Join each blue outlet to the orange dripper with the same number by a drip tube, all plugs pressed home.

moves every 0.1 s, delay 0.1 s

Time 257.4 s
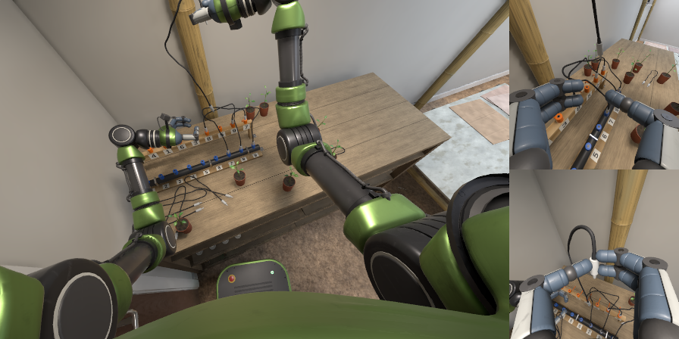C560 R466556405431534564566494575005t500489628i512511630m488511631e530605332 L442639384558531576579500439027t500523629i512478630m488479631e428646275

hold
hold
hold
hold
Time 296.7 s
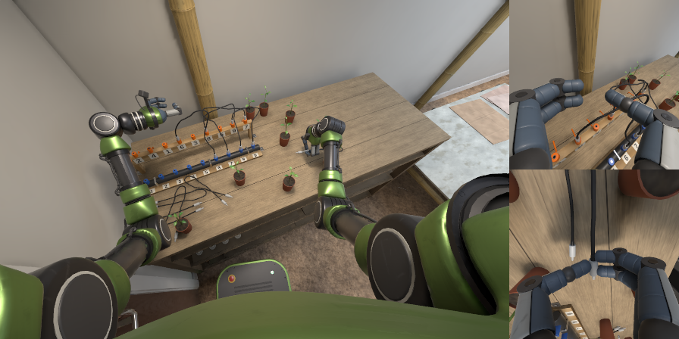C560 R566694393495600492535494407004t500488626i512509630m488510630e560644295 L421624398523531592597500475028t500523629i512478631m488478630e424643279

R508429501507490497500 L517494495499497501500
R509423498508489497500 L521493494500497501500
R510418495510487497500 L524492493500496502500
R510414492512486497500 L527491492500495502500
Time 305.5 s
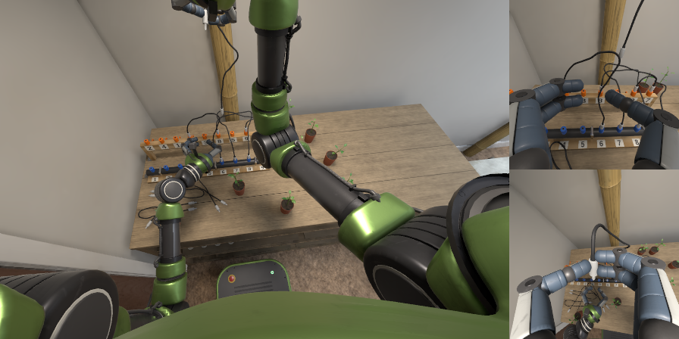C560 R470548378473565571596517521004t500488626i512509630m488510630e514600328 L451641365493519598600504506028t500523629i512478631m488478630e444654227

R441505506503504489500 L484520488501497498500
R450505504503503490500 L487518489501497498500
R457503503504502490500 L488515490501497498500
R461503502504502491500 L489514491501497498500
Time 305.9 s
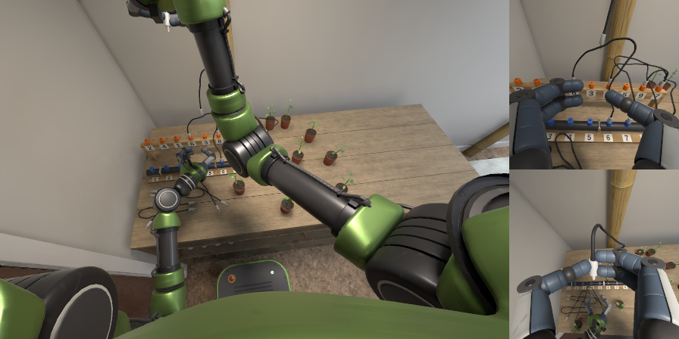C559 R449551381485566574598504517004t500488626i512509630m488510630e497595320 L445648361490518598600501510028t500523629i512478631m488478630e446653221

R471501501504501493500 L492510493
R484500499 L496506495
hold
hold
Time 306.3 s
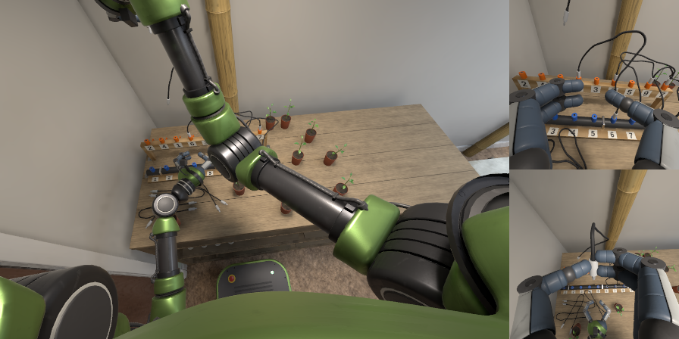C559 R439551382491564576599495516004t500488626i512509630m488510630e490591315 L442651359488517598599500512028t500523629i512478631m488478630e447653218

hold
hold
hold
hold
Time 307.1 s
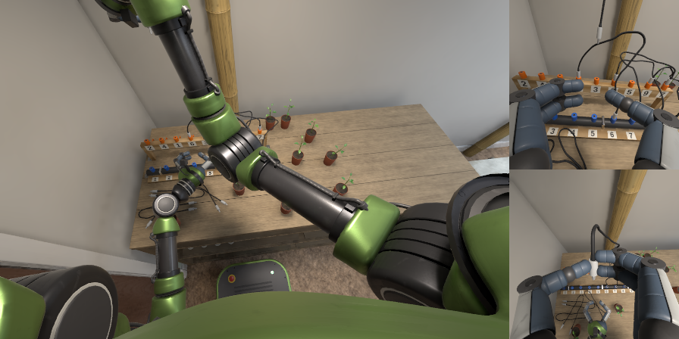C559 R440551382491564576599495516004t500488626i512509630m488510630e490592315 L443652359488517598599500512028t500523629i512478631m488478630e447653218

hold
hold
L501499499
hold
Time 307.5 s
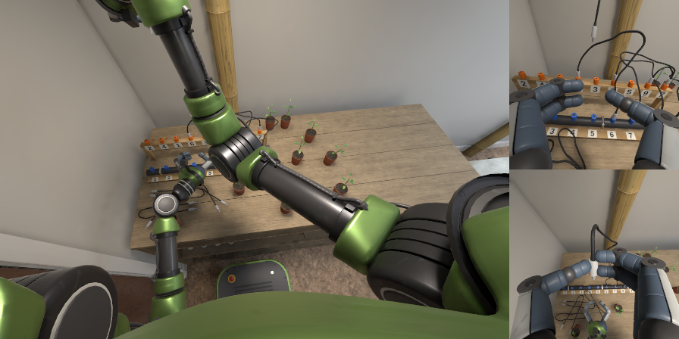C559 R440551382491564576599495516004t500488626i512509630m488510630e490592315 L443652359488517598599500512028t500523629i512478631m488478630e447653218

hold
hold
hold
hold
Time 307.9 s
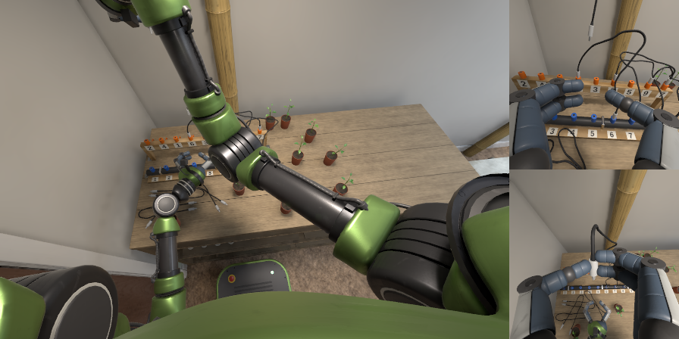C559 R440551382491564576599495516004t500488626i512509630m488510630e490592315 L443651359488517598599500512028t500523629i512478631m488478630e447653218

hold
hold
hold
hold
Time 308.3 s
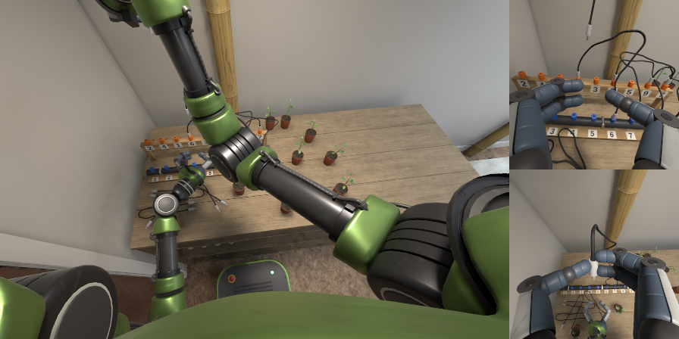C559 R440551382491564576599495516004t500488626i512509630m488510630e490592315 L443651359488517598599500512028t500523629i512478631m488478630e447653218

hold
hold
hold
hold
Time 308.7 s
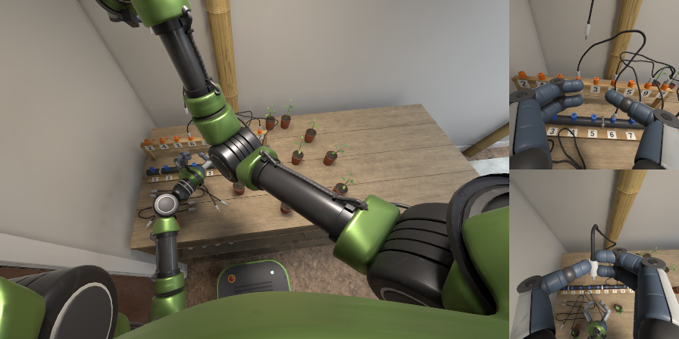C559 R440551382491564576599495516004t500488626i512509630m488510630e490592315 L443651359488517598599500512028t500523629i512478631m488478630e447653218

hold
hold
hold
hold
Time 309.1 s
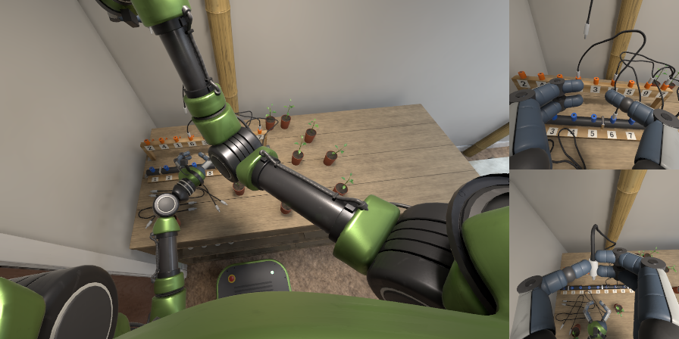C559 R440551382491564576599495516004t500488626i512509630m488510630e490592315 L443651359488517598599500512028t500523629i512478631m488478630e447653218

hold
hold
hold
hold
hold
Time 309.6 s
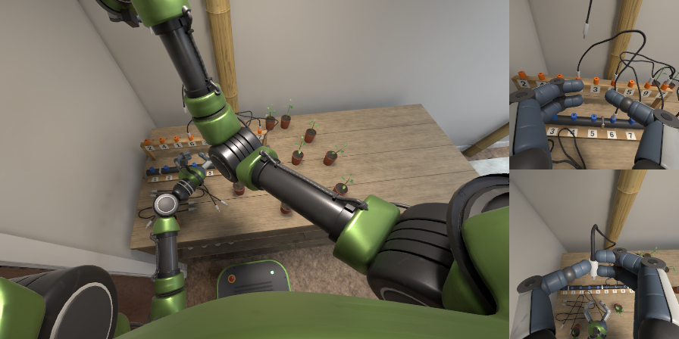C559 R440551382491564576599495516004t500488626i512509630m488510630e490592315 L443651359488517598599500512028t500523629i512478631m488478630e447653218

L493487515498498503500
L485475531496497506500
L480469545494496508500
L481473550493496508500
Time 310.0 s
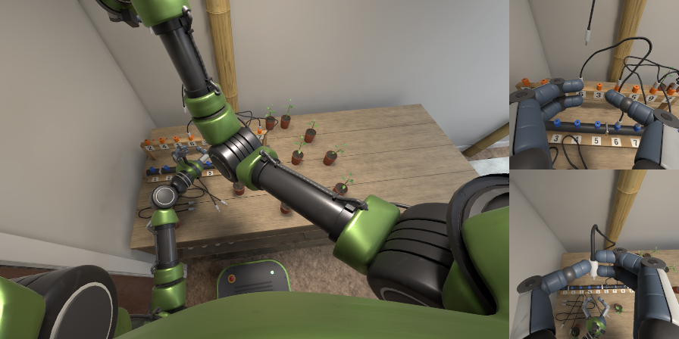C559 R440551382491564576599495516004t500488626i512509630m488510630e490592315 L439647366485519597599504514028t500523629i512478631m488478630e446654224

L484479552494495508500
L487483551494496508500
L491487546496497506500
L493490540497498504500
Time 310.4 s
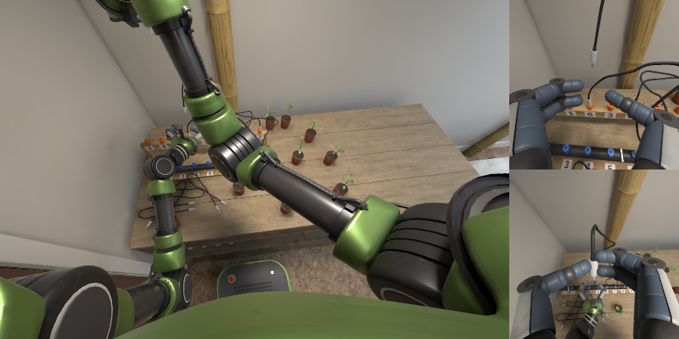C560 R440552382491564576599495516004t500488626i512509630m488510630e490592314 L433640384478525594597515518028t500523629i512478631m488478630e442655246

L495493530
L497495521
L499497511
hold
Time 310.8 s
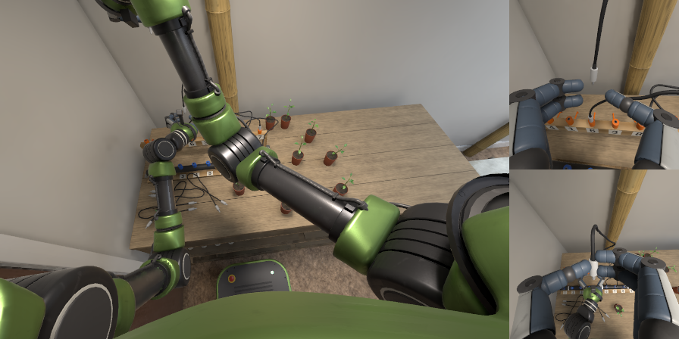C560 R440551382491564576599495516004t500488626i512509630m488510630e490592314 L431638395477526594597518519028t500523629i512478631m488478630e440653259

hold
hold
hold
hold
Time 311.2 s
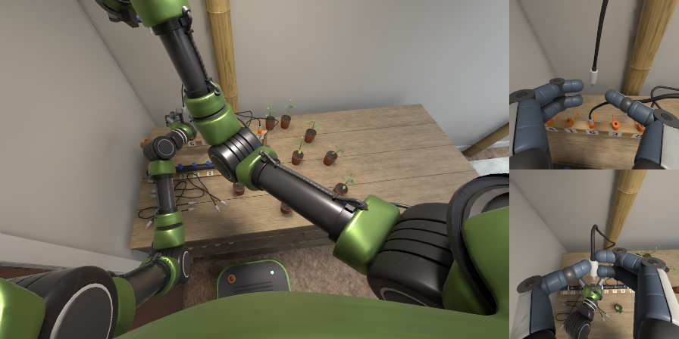C560 R440551382491564576599495516004t500488626i512509630m488510630e490592314 L431638396477526594597518519028t500523629i512478631m488478630e440652261

L498498512503500501500
L495496523506500502500
L494496528506500502500
L495498523504500501500
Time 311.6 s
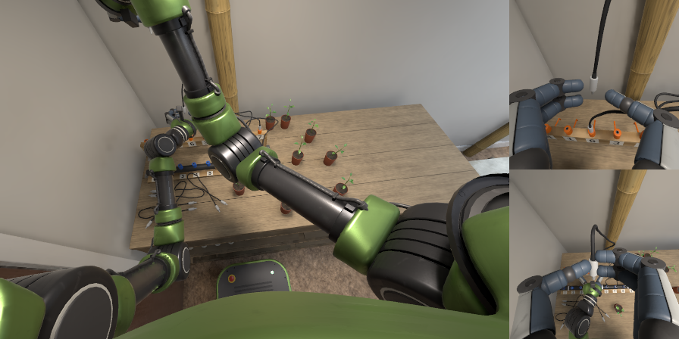C560 R440551382491564576599495516004t500488626i512509630m488510630e490592315 L430637401476522595596518520028t500523629i512478631m488478630e439652263

L498499514
hold
L501498500
hold
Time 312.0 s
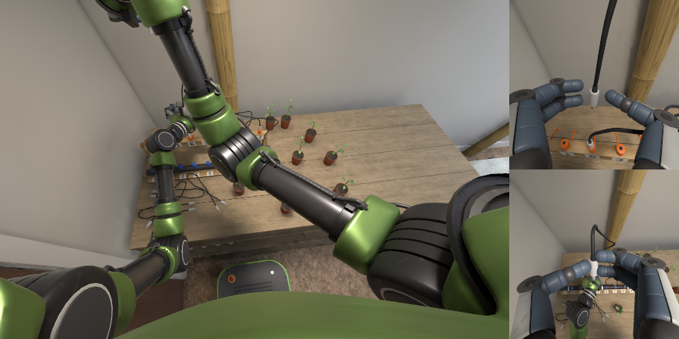C560 R440552382491564576599495516004t500488626i512509630m488510630e490592314 L429637406476519595596518520028t500523629i512478631m488478630e439650268

hold
hold
hold
R502499499
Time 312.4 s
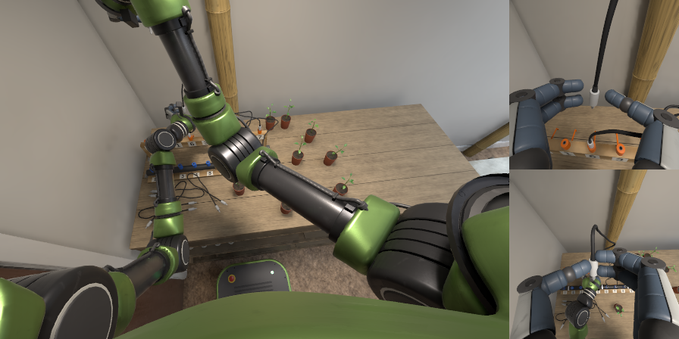C560 R440551382491564576599495516004t500488626i512509630m488510630e490592314 L428636406476519595596518520028t500523629i512478631m488478630e438650268

hold
L501499498501500501500t500495500i500505500m500505500
L501499498501499501500
L501499499502499501500t500495500i500505500m500505500
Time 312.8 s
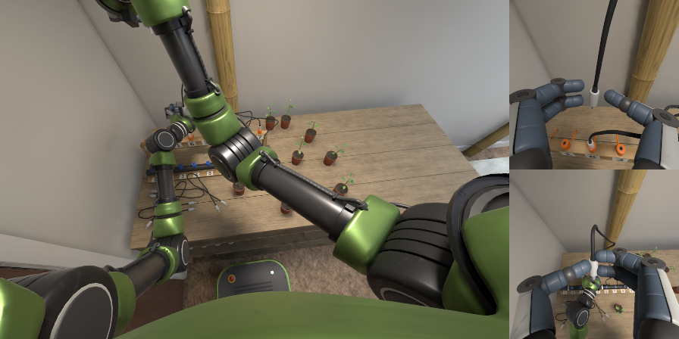C560 R440551382491564576599495516004t500488626i512509630m488510630e490592314 L428636406476519595596518521023t500521630i512480631m488480631e438650268

Lt500495500i500505500m500505500
Lt500495500i500505500m500505500
Lt500495500i500505500m500505500
Lt500498500i500502500m500502500
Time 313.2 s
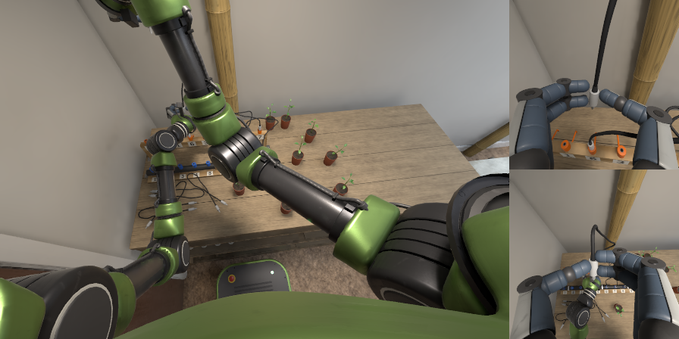C560 R440551382491564576599495516004t500488626i512509630m488510630e490592314 L428636406475517595596519522011t500515630i512486631m488486631e439650267

Lt500498499i500502499m500502499
Lt500496497i500503498m500503498
Lt500494495i500504497m500505497
Lt500494497
